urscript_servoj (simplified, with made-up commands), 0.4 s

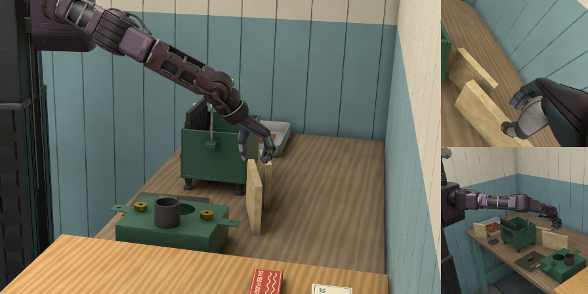R joints 80 57 -110 60 114 -27 -22, 582 -398 162, 0 0 -100, 98 22 0, 31, tips 12 18 104, 18 61 105, 3 61 105, -10 61 102, -23 63 92. Torso joints 710. Base. Camera 513 -1968 683, -1 95 -30, 100 2 3
servoj([1.3899, 1.0014, -1.9166, 1.0544, 1.9965, -0.4660, -0.3830])
rq_move(158)
set_thumb([0.012, 0.018, 0.104])
set_index([0.018, 0.061, 0.105])
set_middle([0.003, 0.061, 0.105])
set_ring([-0.010, 0.061, 0.102])
set_little([-0.023, 0.063, 0.092])
set_torso([0.710])
set_base([0.000, 0.000, 0.0000])

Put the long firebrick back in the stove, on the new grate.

servoj([1.2658, 0.9493, -1.8275, 0.9497, 2.0697, -0.4489, -0.5083])
rq_move(159)
set_thumb([0.012, 0.017, 0.104])
set_base([0.000, 0.000, -0.0001])
